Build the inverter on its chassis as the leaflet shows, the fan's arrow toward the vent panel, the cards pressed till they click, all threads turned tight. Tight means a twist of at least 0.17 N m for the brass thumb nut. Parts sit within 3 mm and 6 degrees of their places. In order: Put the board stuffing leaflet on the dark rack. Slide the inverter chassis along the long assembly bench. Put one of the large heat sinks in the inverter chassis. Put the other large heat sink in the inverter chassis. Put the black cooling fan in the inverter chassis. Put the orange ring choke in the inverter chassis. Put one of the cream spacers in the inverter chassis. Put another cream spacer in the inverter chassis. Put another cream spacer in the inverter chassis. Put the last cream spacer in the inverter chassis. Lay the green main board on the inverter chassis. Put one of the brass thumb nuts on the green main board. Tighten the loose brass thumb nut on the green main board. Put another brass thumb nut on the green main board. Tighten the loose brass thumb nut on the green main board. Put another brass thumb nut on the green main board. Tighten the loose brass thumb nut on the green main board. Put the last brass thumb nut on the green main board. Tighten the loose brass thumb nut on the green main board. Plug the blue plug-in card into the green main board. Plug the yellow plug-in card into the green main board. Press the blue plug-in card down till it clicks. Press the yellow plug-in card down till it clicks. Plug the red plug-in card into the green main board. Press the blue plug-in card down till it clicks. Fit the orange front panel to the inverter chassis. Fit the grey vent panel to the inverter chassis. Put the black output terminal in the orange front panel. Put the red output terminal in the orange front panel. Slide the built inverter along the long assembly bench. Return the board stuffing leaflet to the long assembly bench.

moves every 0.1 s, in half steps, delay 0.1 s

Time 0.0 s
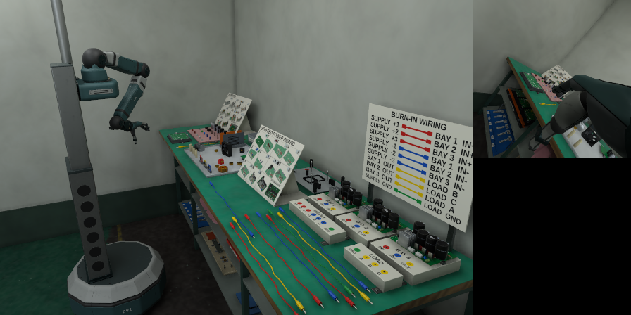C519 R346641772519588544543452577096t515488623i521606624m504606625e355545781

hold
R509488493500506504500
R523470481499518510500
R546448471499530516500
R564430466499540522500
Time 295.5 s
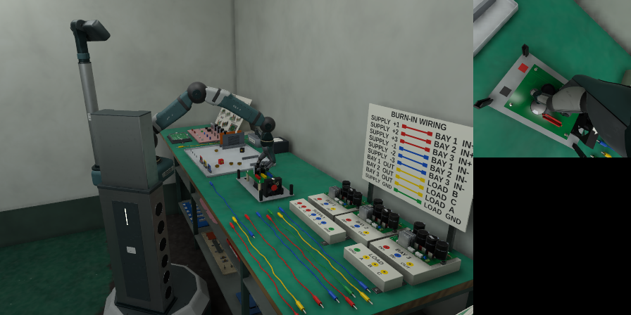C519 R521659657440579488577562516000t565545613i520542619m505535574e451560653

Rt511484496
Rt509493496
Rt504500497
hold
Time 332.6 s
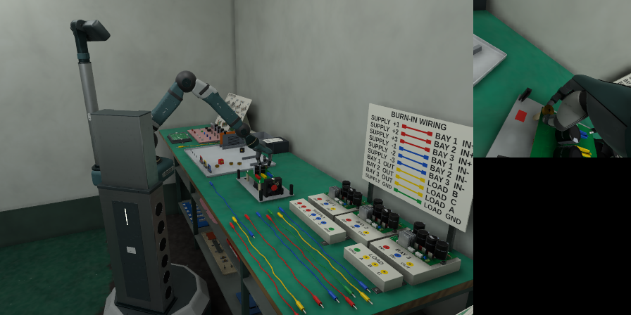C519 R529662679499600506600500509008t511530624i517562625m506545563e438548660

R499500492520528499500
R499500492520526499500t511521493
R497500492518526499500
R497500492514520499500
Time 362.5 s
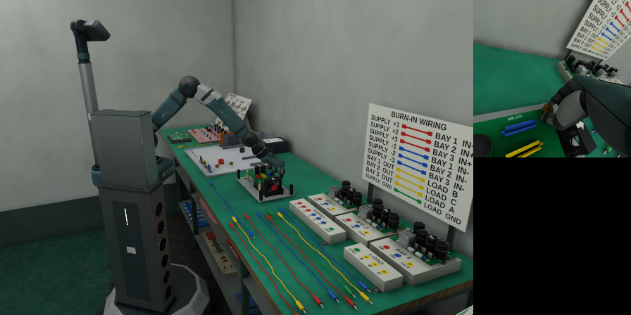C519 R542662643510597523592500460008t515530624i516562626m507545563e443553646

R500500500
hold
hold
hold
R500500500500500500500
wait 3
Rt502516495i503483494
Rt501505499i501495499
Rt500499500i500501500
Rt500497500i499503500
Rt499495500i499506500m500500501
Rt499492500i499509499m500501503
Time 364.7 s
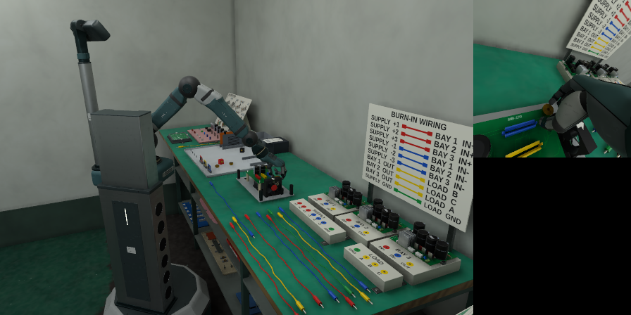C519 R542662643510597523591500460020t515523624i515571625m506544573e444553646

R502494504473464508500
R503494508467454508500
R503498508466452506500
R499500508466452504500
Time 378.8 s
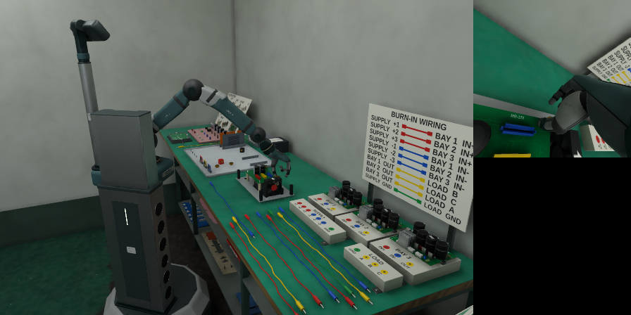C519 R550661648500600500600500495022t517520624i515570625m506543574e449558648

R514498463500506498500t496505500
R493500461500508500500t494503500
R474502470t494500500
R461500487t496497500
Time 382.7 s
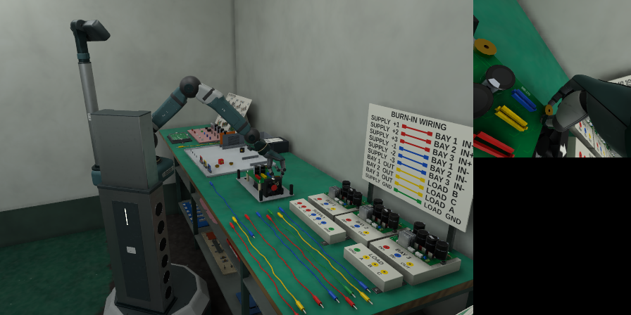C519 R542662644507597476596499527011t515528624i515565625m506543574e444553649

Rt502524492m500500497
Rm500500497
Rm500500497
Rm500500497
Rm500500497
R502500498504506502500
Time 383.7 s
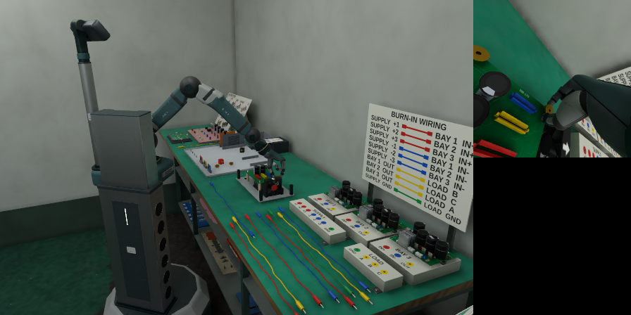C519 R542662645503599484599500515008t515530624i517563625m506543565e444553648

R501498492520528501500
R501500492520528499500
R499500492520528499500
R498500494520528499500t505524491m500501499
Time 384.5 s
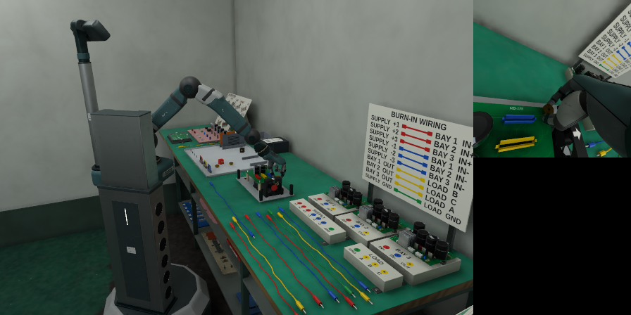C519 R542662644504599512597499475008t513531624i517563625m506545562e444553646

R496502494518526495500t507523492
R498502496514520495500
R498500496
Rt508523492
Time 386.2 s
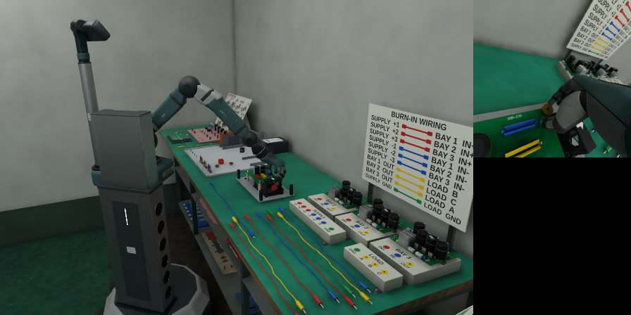C519 R542662643510597523592500460018t514524624i516568625m506544567e443553646

Rm500500505
Rm500500502
R502498502494490502500m500500502
R502494504482474507500m500500502
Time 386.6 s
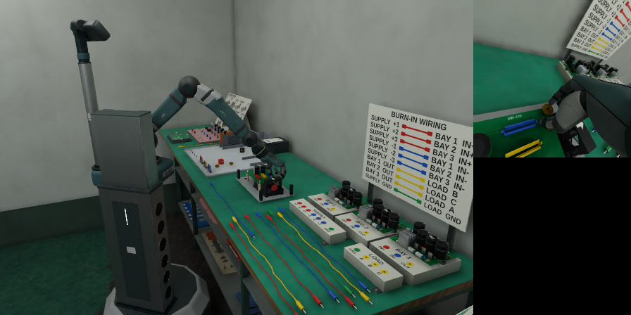C519 R542662643509597521593500462018t514523624i515570625m506543572e443553646

R504494506471460508500
R503496508467454508500
R501500508466452506500
R499500508466452502500
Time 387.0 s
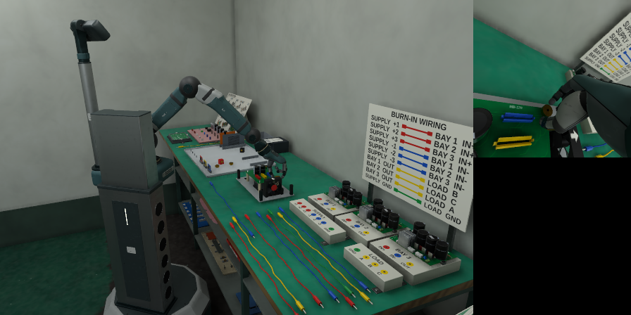C519 R542661644501600503599500489018t514523624i515570625m506543574e444553647

R499500508466452498500
R497500508466454496500
R497502508474464496500
R500504504486482497500
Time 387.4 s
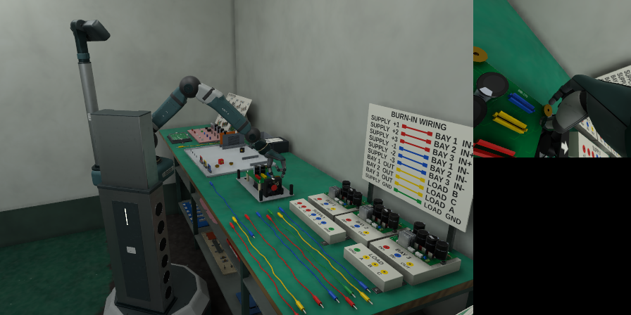C519 R542661644506597478597500525018t514523624i515570625m506543574e444553649

R500506500
hold
hold
hold
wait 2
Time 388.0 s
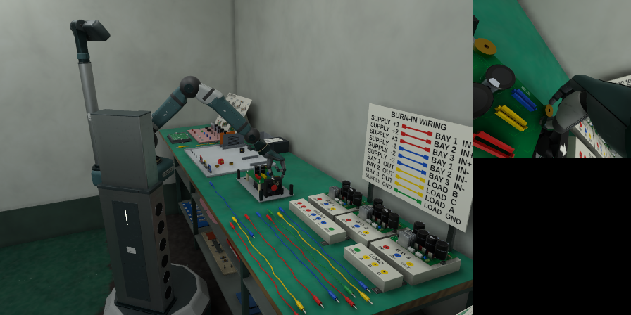C519 R542662644507597476596500527018t514523624i515570625m506543574e444553649

Rt501504500i500496500
hold
Rt501504500i500496500
Rt500503500i500496500
Rt500503500i500496500
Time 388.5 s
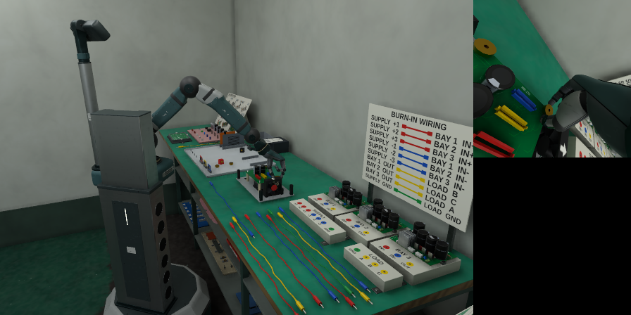C519 R542662644507597476596500527012t515527624i515566625m506543574e444553649

Rt500501500i500496500
Rt500499500i499500500
Rt501508498i501492498m500500499
Rt502518495i503483494m500500497
Rt502525492i504477491
Rt502523492m500500497
Rt503524492i504478492m500500497
Rm500500497
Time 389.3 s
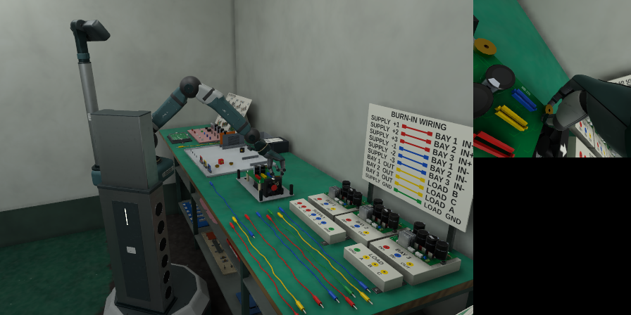C519 R542662644507597476596500527008t514530624i515562625m507543571e444553649

Rm500500497
Ri501478491m500500497
R500500502504506502500
R500500500512516503500m500500497
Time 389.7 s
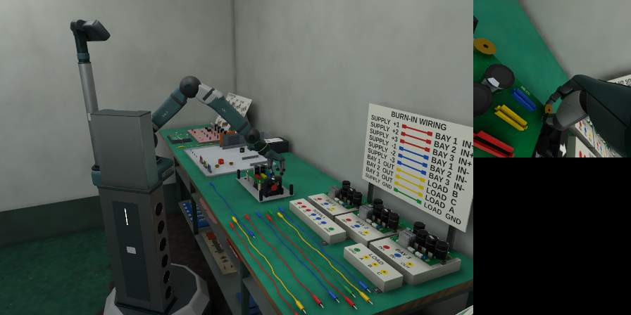C519 R542662644507597476596499527007t515530624i520562625m507544567e444553649

R500500498518522503500
R500500496520526503500t505523492m500501497
R502498496520526503500
R500498496520526501500t507523492
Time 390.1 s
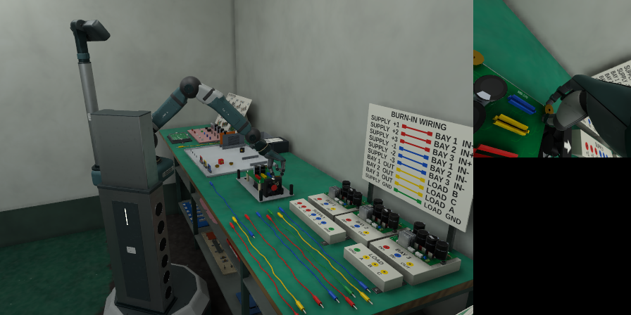C519 R542662644502599486599499512007t513530624i520562625m507544564e444553648

R500500496520528501500
R500500494520528499500t509524491
R500500494518528497500
R499500492518528497500
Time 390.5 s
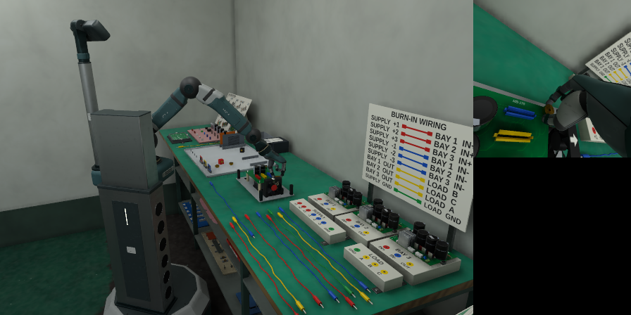C519 R542662644500600500600500492008t512530624i520562625m507545563e445554647

R499500492518528497500
R499500490518528495500t505522492m500501500
R497500490518526495500
R497500490518526495500
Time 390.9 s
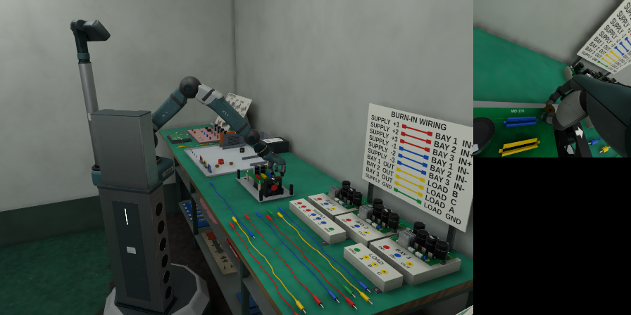C519 R542662644505599514596499473006t517532624i520561625m507545563e444553647

R497500492514520495500
R497498492508510497500
hold
hold
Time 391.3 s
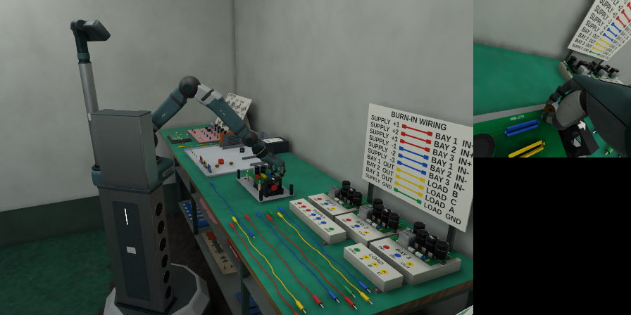C519 R542662644510597523592500460007t517532624i520561625m507545563e444553646

R500500498t506522492
hold
R498498498
hold
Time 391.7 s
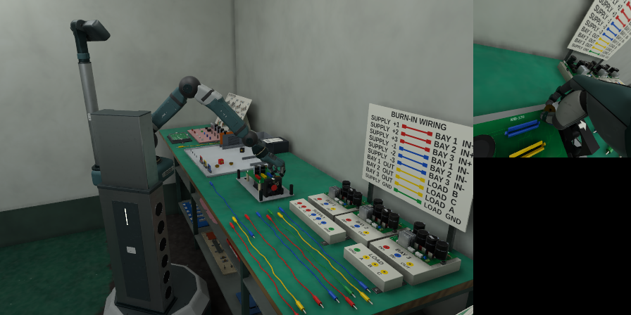C519 R542662644510597523592500460006t518532624i520561625m507545563e444553646

R500500500
hold
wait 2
Rt505520493
Rt503510497i499489496
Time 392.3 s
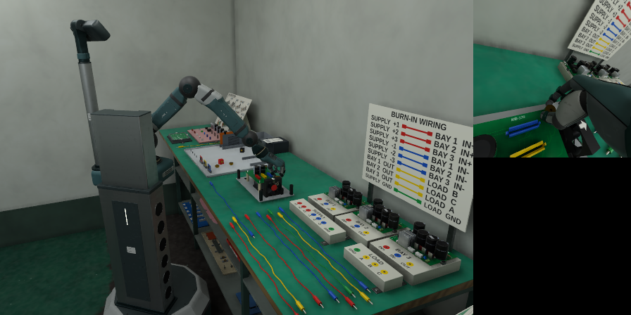C519 R542662645510597523592500460005t518532624i520561625m507545563e444553646

Rt499500500i500501500
Rt496494501i501504501
Rt495492501i501506501
Rt495490500i499508500m500499503
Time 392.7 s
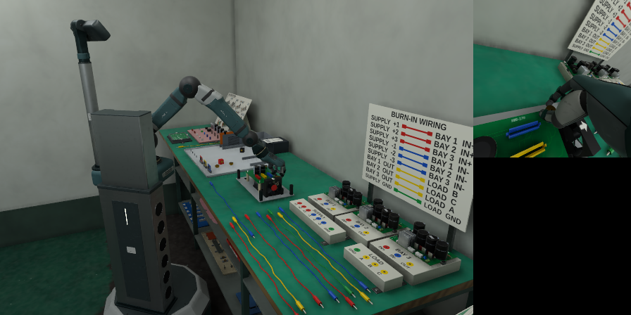C519 R542662645510597523592500460005t522533623i520562625m507545563e444553646

Rt494490500i497509500m500498507
Rt497494500i497505500m500498507
Rt497496501i496501500m500499507
Rm500500505
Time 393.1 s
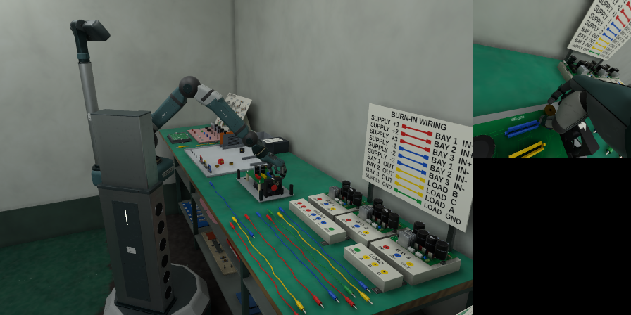C519 R542662644510597523592500460018t515524624i518571626m507543570e444553646

hold
Rt499498501
hold
hold
R500498498492490503500
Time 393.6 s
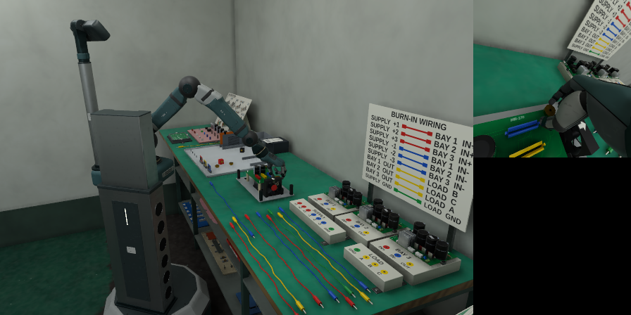C519 R542662644510597523592500460018t515524625i515570625m507543574e444553646

R500494498478472507500
R502494500469458508500t500499500
R502496504466454506500t501501499
R502498506466452504500
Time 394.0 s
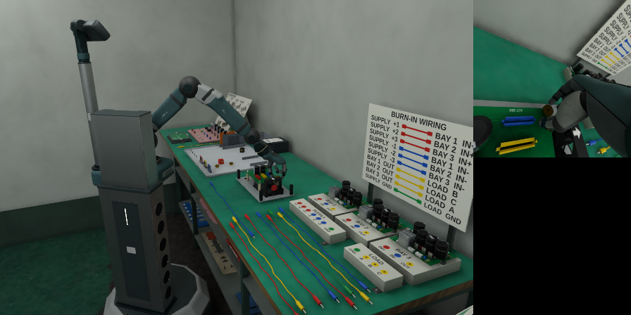C519 R542661644502600508598499481020t514522625i515570625m507543574e444553647

R501498508466452502500
R499500508466454500500
R497502508466454496500
R498502506474466496500
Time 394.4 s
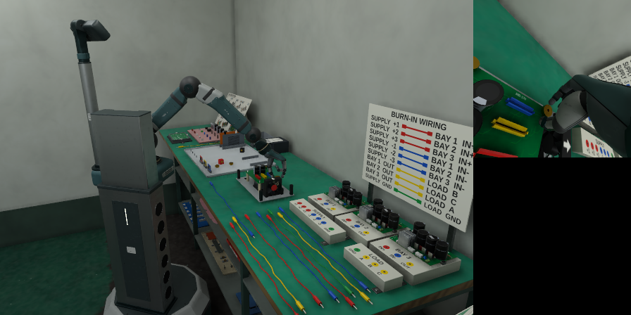C519 R542661644504598481598500520018t515523624i515570625m507543574e444553648

R500504504488484497500
hold
hold
hold
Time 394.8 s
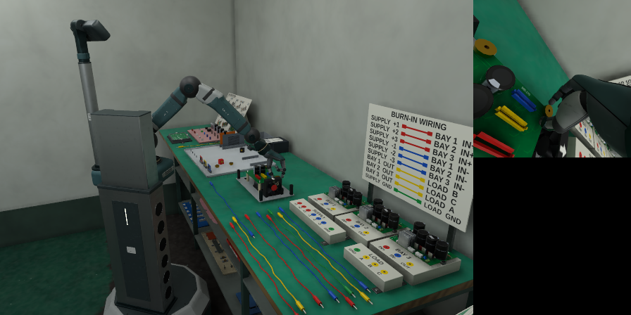C519 R542661645507597476596500527018t515523624i515570625m507543574e444553649

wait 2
Rt500504500i500495500
hold
Ri500495500
Rt500503500i500495500
Rt500503500i500495500
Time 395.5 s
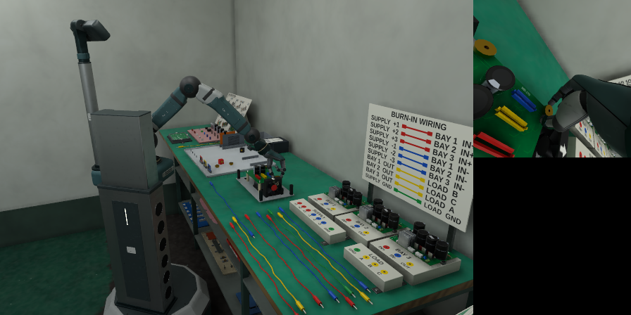C519 R542661645507597476596500527013t515527624i515566625m507543574e444553649

Ri500495500
Rt499500500i500498499
Rt501509497i502489496m500500499
Rt502519494i504480492m500500497
Rt502524492i504476490
R498500500m500500497
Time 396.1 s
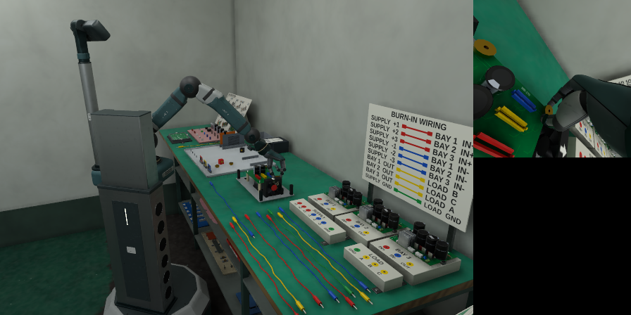C519 R542662645507597476596500527008t516529624i515562625m507543571e444553649

Rm500500497
Rm500500497
Rm500500497
hold
R500500500502502500500m500500497
R500500498508512503500
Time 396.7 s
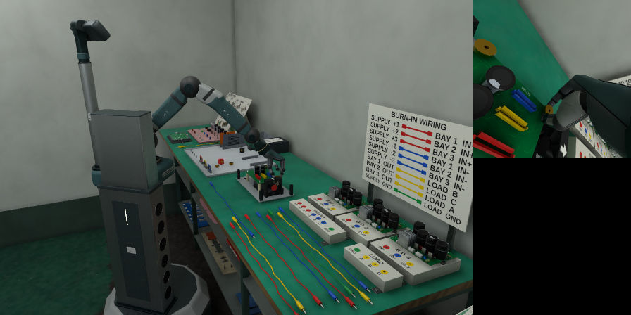C519 R542662645507597476596500527008t515530624i515562625m507544567e444553649

R500498496516520503500
R500498496520526503500t503522492m500501498
R500498494520528503500
R500500494520528501500
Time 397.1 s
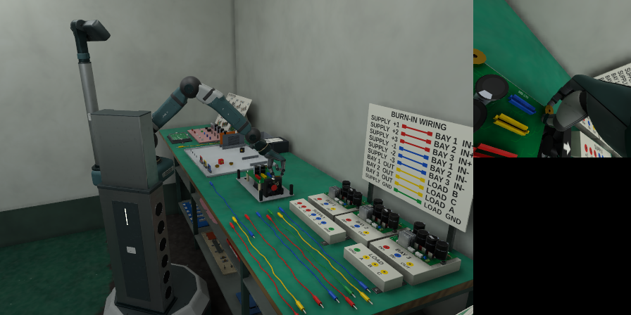C519 R542662645503599485599499515008t514530624i516562625m507544565e444553648

R500500494520528501500
R498500494520528499500
R498500494518528499500t508522492i503477491m500500499
R499500492518528499500
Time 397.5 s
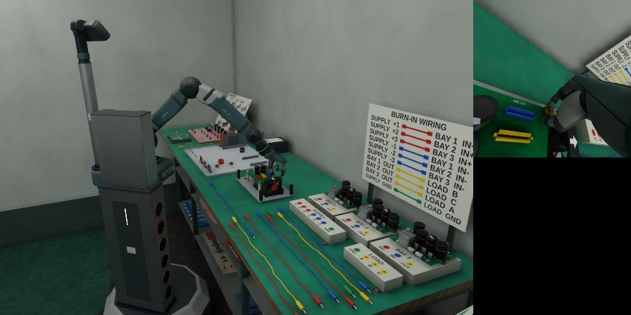C519 R542662645501600499600499494008t511530623i516561625m507545564e445554647

R497500492518528497500
R497500492518528495500
R497500492518528495500
R495502492518526495500t510522492
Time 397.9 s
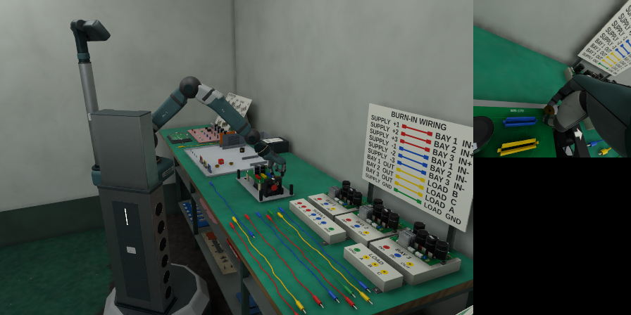C519 R542662644505599514596499473008t511530623i515562625m507545563e444553646

R494502494516524495500
R496500494510516497500
hold
hold
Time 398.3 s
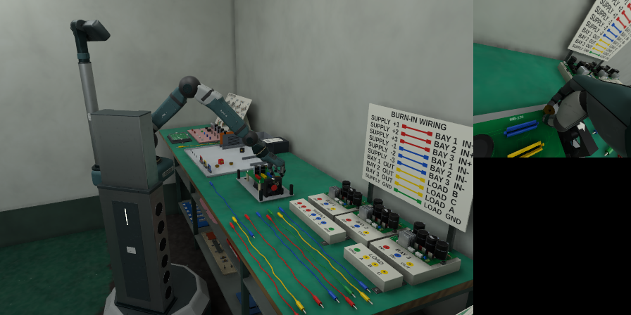C519 R542662644510597523592500460008t512530623i516562625m507545563e444553646

Rt510521493i503478491
Rt505510498i501489497
Rt499500500i501500500
Rt499498500i500502500
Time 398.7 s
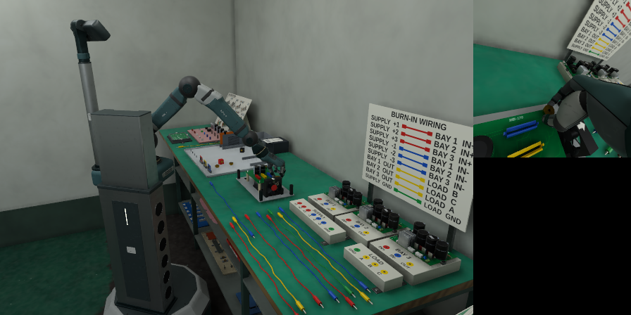C519 R542662644510597523592500460009t512529623i515562625m507545563e443553646

Rt500496500i500504500
R498500498500500500500t502494500i500507500m500499503
Rt503495501i500507500m500499507
R500500500i500504500m500498507
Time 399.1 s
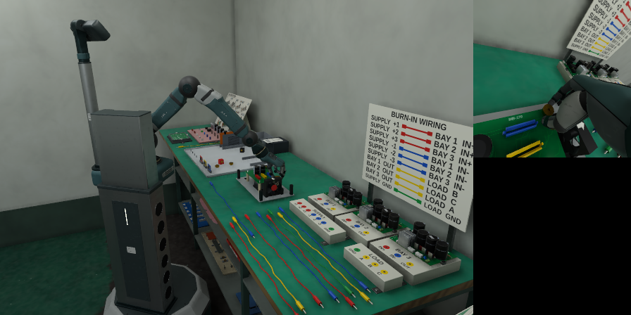C519 R542662644510597523592500460015t512526624i515567626m507544563e443553646

Rt502499501m499500506
Rm499500505
Rt501501500
Rt501501500
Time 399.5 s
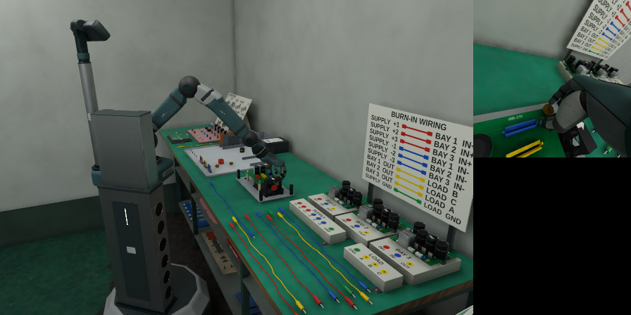C519 R542662644510597523592500460019t514523625i516571626m506543572e443553646

hold
hold
R500498502492488501500
R502494504480472507500
R504492506469458510500m500501501
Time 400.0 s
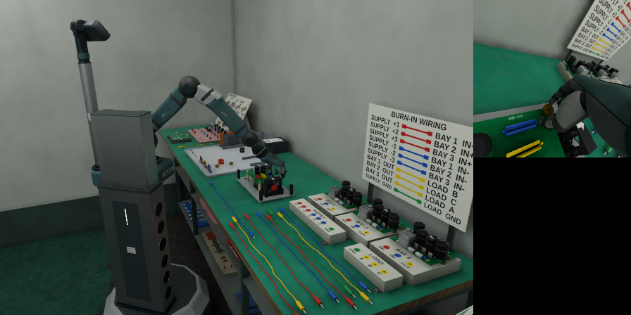C519 R542662644509597521593499463019t515523625i516571626m506543573e443553646

R504496506467454508500
R502500506466452504500
R499500508466452502500
R499500508466452498500
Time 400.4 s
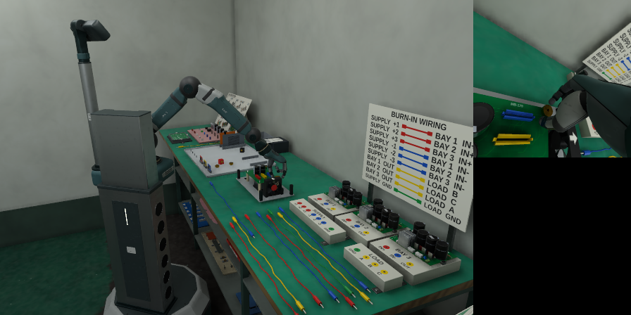C519 R542661644501600496600499499019t515523625i516571626m506544574e444553648

R497500508466454496500
R498502506476466496500
R500504504488484497500
R500506502
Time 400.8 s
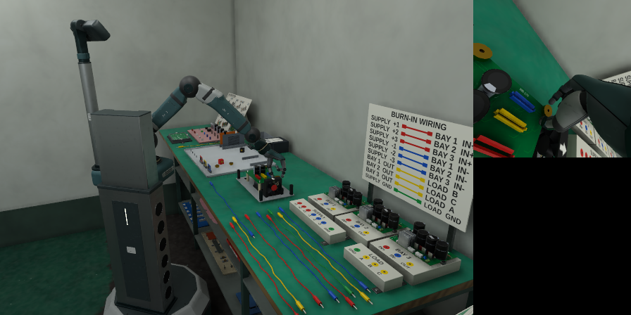C519 R542661645507597476596500527019t515523625i516571626m506544574e444553649

hold
hold
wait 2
Rt500505500i500494500
hold
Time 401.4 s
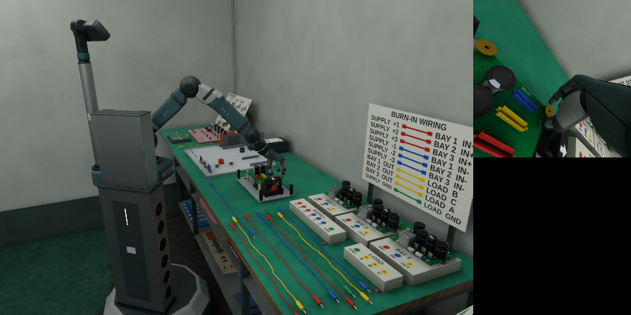C519 R542662645507597476596500527019t515524625i516571626m506544574e444553649

Rt500505500i500494500
Rt500505500i500494500
Rt500500499i500494500
Rt500502499i500498499
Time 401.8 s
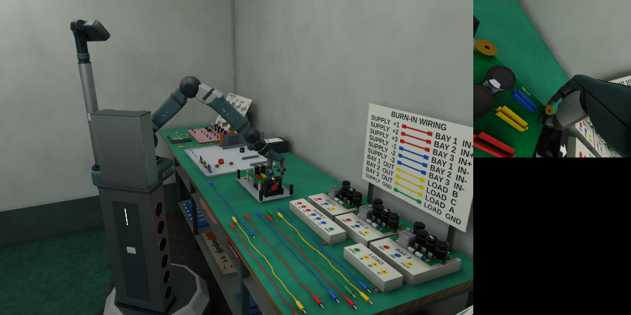C519 R542662645507597476596500527011t515528625i516565626m506544574e444553649

Rt500511497i501489496m500500498
Rt502521494i503481493m500500497
Rt502526491i504476490
Ri504477491m500500497
Rm500500497
Rt502522493i503480492m500500497
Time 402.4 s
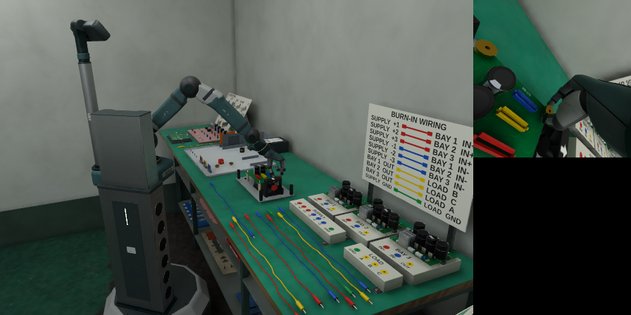C519 R542662645507597476596500527008t516530624i517562625m506544571e444553649

R500500498t502524492i503477491m500500497
R500500498502502500500m500500497
R500500496508512503500t502524491m500500497
R502500496516520505500i496480491m500500497
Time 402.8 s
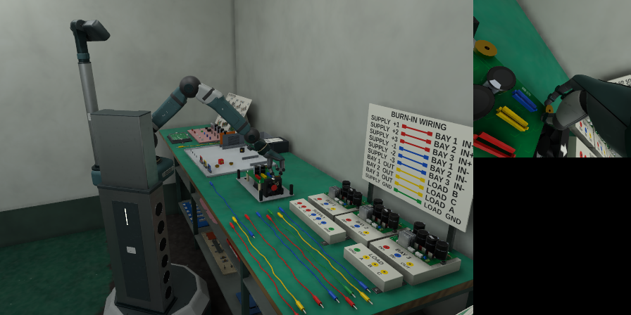C519 R542662645507597477597499526006t516531624i524559625m506544567e444553649

R502500496520526503500
R502498494520528503500t504523492i496479491m500500497
R503498490520528501500
R503498486520528501500
